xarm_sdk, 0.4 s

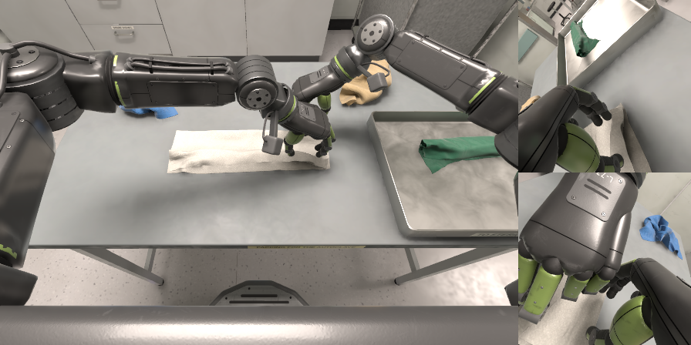R 513 -107 875, -9 4 -99, 0 100 4, 47, tips 15 16 124, 23 78 125, 6 78 125, -10 40 66, -21 39 60. L 433 -105 872, 10 -2 -99, -6 100 -3, 46, tips 15 -16 125, 24 -77 125, 6 -78 125, -10 -41 66, -21 -39 60. Base. Head 0 58. Camera 93 -2 1327, 53 0 -85, 0 -100 0
right.set_servo_cartesian([512.9, -107.2, 875.0, 177.6, -5.3, -179.5])
right.set_gripper_position(413)
right.move_thumb(15.2, 16.2, 123.9)
right.move_index(23.4, 77.7, 125.3)
right.move_middle(6.1, 78.1, 125.3)
right.move_ring(-9.8, 40.1, 66.0)
right.move_little(-21.4, 39.0, 59.8)
left.set_servo_cartesian([432.5, -105.1, 872.0, -178.2, 5.8, -176.2])
left.set_gripper_position(412)
left.move_thumb(15.1, -16.2, 124.6)
left.move_index(23.7, -77.5, 125.3)
left.move_middle(6.0, -77.8, 125.1)
left.move_ring(-9.6, -40.5, 66.1)
left.move_little(-21.4, -39.1, 59.9)
base.move(0.0, 0.0, 0.0)
head.move(0.0, 58.0)

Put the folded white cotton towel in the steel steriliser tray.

right.set_servo_cartesian([512.3, -136.7, 872.7, 177.9, -5.5, -179.5])
right.move_thumb(15.3, 16.0, 123.9)
right.move_index(23.4, 77.8, 125.3)
right.move_middle(6.1, 77.9, 125.7)
right.move_ring(-9.9, 40.4, 66.5)
right.move_little(-21.5, 39.3, 59.7)
left.set_servo_cartesian([432.6, -133.9, 869.8, -178.0, 5.9, -176.1])
left.set_gripper_position(414)
left.move_thumb(14.4, -15.9, 124.6)
left.move_index(23.7, -77.6, 125.3)
left.move_middle(6.0, -78.0, 125.1)
left.move_little(-21.1, -38.4, 59.4)
base.move(0.0, -0.1, 0.0)
